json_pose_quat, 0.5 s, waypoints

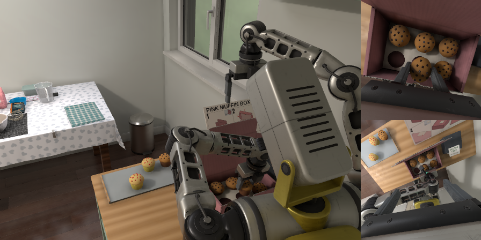R 440 -36 1327, 0 0 -100, 0 -100 0, 110. L 413 -68 971, 27 5 -96, 18 -98 0, 50. Base. Camera -343 373 1711, 85 -21 -48, -23 -97 0
{"right": {"position": [0.440, -0.036, 1.327], "rotation": [0.000, 1.000, 0.000, 0.001], "gripper": 0.110}, "left": {"position": [0.413, -0.068, 0.971], "rotation": [0.013, -0.986, -0.091, -0.137], "gripper": 0.050}, "base": [0.000, 0.000, 0.000]}

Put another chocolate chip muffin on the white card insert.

{"left": {"position": [0.413, -0.067, 0.924], "rotation": [0.013, -0.986, -0.092, -0.138], "gripper": 0.047}}
